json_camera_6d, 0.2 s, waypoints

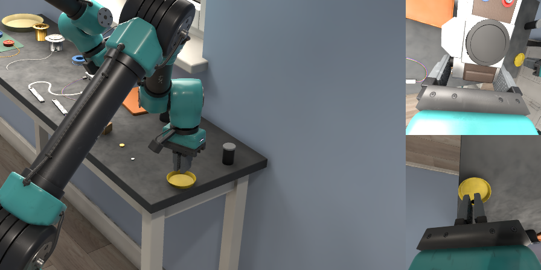R -50 74 1672, -6 87 49, -87 -28 40, 8. L -239 -147 1848, 46 76 46, 55 17 -82, 83. Camera 945, 7 -87 -49
{"right": {"position": [-0.050, 0.074, 1.672], "rotation": [-0.491, 0.400, -0.774, -0.869, -0.284, 0.405], "gripper": 0.008}, "left": {"position": [-0.239, -0.147, 1.848], "rotation": [0.701, -0.627, 0.341, 0.547, 0.165, -0.821], "gripper": 0.083}}

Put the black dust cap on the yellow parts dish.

{"right": {"position": [-0.050, 0.074, 1.673], "rotation": [-0.493, 0.404, -0.771, -0.868, -0.291, 0.403], "gripper": 0.000}, "left": {"position": [-0.239, -0.149, 1.855], "rotation": [0.659, -0.629, 0.412, 0.615, 0.137, -0.776], "gripper": 0.071}}
